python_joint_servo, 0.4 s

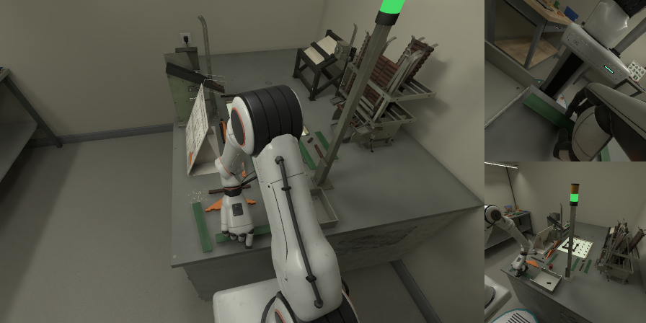R joints -9 38 114 -15 76 163, 396 56 814, 0 0 -100, -100 1 0, 16, tips 25 40 154, 25 92 156, 9 64 89, -14 61 79, -31 60 72. Torso joints 575. Base. Head -12 47. Camera 20 140 1641, 67 -14 -73, -21 -98 0
arm.servo_j([-0.158, 0.665, 1.990, -0.264, 1.335, 2.848])
arm.gripper.move(0.016)
arm.move_thumb(0.025, 0.040, 0.154)
arm.move_index(0.025, 0.092, 0.156)
arm.move_middle(0.009, 0.064, 0.089)
arm.move_ring(-0.014, 0.061, 0.079)
arm.move_little(-0.031, 0.060, 0.072)
torso.move(0.575)
base.move(0.000, 0.000, 0.000)
head.move(-0.208, 0.821)

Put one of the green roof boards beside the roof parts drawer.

arm.servo_j([-0.158, 0.696, 1.983, -0.252, 1.302, 2.855])
arm.gripper.move(0.001)
arm.move_thumb(0.025, 0.045, 0.153)
arm.move_index(0.026, 0.086, 0.154)
arm.move_middle(0.009, 0.063, 0.089)
arm.move_ring(-0.014, 0.062, 0.079)
arm.move_little(-0.030, 0.059, 0.072)
head.move(-0.205, 0.819)
